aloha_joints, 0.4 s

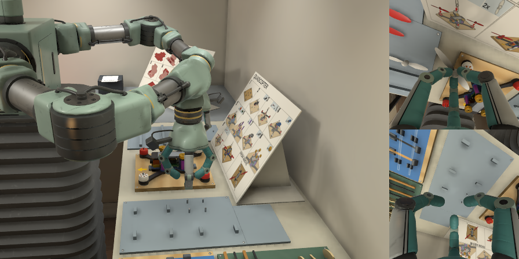R joints 86 57 -84 112 -129 114 111, 453 -298 127, 0 0 -100, 6 100 0, 40, tips 0 -28 133, 24 14 133, -24 14 133. L joints 94 26 -107 90 -110 90 -3, 523 126 68, -5 -1 -100, 78 -63 -4, 10, tips 0 15 147, 9 -6 147, -10 -7 146. Torso joints 366. Base. Camera 364 -1097 572, 12 92 -37, 99 -12 2
[1.640, 0.461, -1.871, 1.574, -1.925, 1.570, -0.057, 0.07, 0.000, 0.015, 0.147, 0.009, -0.006, 0.147, -0.010, -0.007, 0.146, 1.496, 0.997, -1.463, 1.960, -2.252, 1.986, 1.941, 0.28, 0.000, -0.028, 0.133, 0.024, 0.014, 0.133, -0.024, 0.014, 0.133, 0.366, 0.000, 0.000, 0.000]

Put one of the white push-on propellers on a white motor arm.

[1.630, 0.374, -1.873, 1.494, -1.894, 1.565, -0.224, 0.00, 0.000, 0.006, 0.142, -0.002, 0.002, 0.140, -0.001, 0.000, 0.141, 1.497, 0.997, -1.463, 1.962, -2.251, 1.986, 1.942, 0.28, 0.000, -0.028, 0.133, 0.024, 0.014, 0.133, -0.024, 0.014, 0.133, 0.366, 0.000, 0.000, 0.000]
